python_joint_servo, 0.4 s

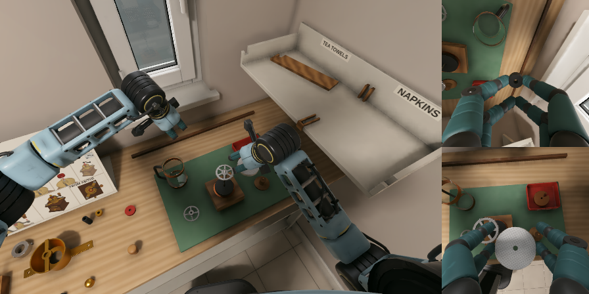R joints 5 16 -22 123 11 -95 105, 459 -145 225, 43 10 -90, 23 -97 0, 62, tips 19 -39 131, 19 39 131, -19 40 131, -19 -40 131. L joints 64 25 -69 88 -130 78 88, 586 60 278, 40 -13 -91, 80 53 28, 15, tips 19 16 131, 19 -15 131, -19 -6 128, -19 6 128. Torso joints 888. Base. Camera 127 -13 760, 59 -10 -80, -16 -99 0
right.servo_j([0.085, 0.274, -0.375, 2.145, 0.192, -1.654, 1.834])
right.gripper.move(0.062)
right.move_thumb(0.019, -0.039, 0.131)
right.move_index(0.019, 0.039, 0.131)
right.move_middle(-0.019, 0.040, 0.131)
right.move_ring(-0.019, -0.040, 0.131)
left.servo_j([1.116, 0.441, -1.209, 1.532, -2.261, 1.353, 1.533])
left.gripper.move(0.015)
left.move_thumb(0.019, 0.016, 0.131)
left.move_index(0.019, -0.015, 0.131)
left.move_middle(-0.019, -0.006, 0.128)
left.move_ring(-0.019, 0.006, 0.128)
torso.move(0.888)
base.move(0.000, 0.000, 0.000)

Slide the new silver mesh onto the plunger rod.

right.servo_j([0.187, 0.176, -0.512, 2.020, 0.177, -1.632, 1.784])
right.move_middle(-0.019, 0.034, 0.130)
right.move_ring(-0.019, -0.034, 0.130)
left.servo_j([1.116, 0.441, -1.210, 1.534, -2.262, 1.354, 1.535])
left.gripper.move(0.000)
left.move_thumb(0.019, 0.005, 0.128)
left.move_index(0.021, 0.004, 0.123)
left.move_middle(-0.019, 0.003, 0.124)
left.move_ring(-0.019, -0.002, 0.124)
